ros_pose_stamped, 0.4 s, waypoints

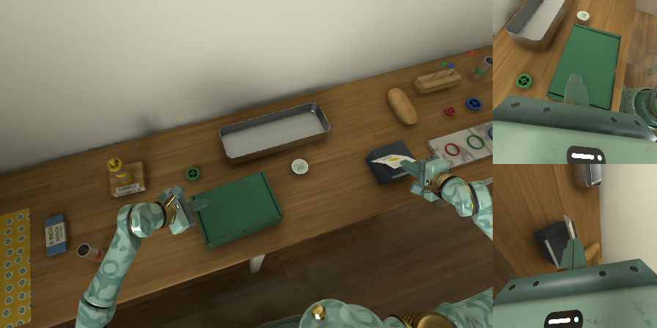R 553 -391 169, 77 8 -64, 63 8 77, 0. L 580 215 144, 26 -70 -66, -96 -26 -11, 0. Base. Camera 291 159 962, 42 -10 -90, -23 -97 0
right_pose: {position: {x: 0.5535, y: -0.3915, z: 0.1689}, orientation: {x: 0.603, y: 0.675, z: 0.314, w: 0.286}}
right_gripper: {position: 0.0000}
left_pose: {position: {x: 0.5800, y: 0.2148, z: 0.1443}, orientation: {x: 0.711, y: -0.570, z: 0.354, w: 0.210}}
left_gripper: {position: 0.0000}
base: {forward: 0.0000, left: 0.0000, turn_left: 0.000}

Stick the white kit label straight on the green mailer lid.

right_pose: {position: {x: 0.5818, y: -0.2809, z: 0.2099}, orientation: {x: 0.603, y: 0.676, z: 0.314, w: 0.284}}
left_pose: {position: {x: 0.6014, y: 0.1883, z: 0.1354}, orientation: {x: 0.744, y: -0.543, z: 0.315, w: 0.228}}
base: {forward: 0.0001, left: -0.0001, turn_left: 0.000}
